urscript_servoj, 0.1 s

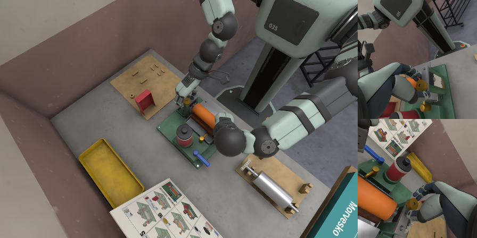R joints 125 13 56 103 63 9 6, 541 -81 148, 0 -1 -100, 99 -16 0, 36, tips 12 15 105, 20 64 105, 6 63 105, -8 34 56. L joints 109 7 26 47 -38 -91 -95, 538 90 147, 1 0 -100, 79 61 0, 36, tips 13 -15 104, 20 -64 105, 5 -64 105, -8 -33 56. Torso joints 691. Base. Camera 779 164 715, -26 -34 -90, -72 69 -5
servoj([2.1856, 0.2231, 0.9840, 1.7991, 1.1005, 0.1573, 0.1134]) # right
rq_move(142) # right
set_thumb([0.012, 0.015, 0.105]) # right
set_index([0.020, 0.064, 0.105]) # right
set_middle([0.006, 0.063, 0.105]) # right
set_ring([-0.008, 0.034, 0.056]) # right
servoj([1.8970, 0.1159, 0.4519, 0.8192, -0.6619, -1.5834, -1.6605]) # left
rq_move(140) # left
set_thumb([0.013, -0.015, 0.104]) # left
set_index([0.020, -0.064, 0.105]) # left
set_middle([0.005, -0.064, 0.105]) # left
set_ring([-0.008, -0.033, 0.056]) # left
set_torso([0.691])
set_base([0.000, 0.000, 0.0000])

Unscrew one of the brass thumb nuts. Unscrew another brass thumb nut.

servoj([2.1832, 0.2223, 0.9826, 1.8031, 1.0997, 0.1619, 0.1177]) # right
rq_move(143) # right
set_middle([0.006, 0.064, 0.105]) # right
servoj([1.8945, 0.1151, 0.4496, 0.8191, -0.6630, -1.5808, -1.6615]) # left
rq_move(142) # left
set_index([0.020, -0.063, 0.105]) # left
set_base([0.000, 0.000, -0.0001])
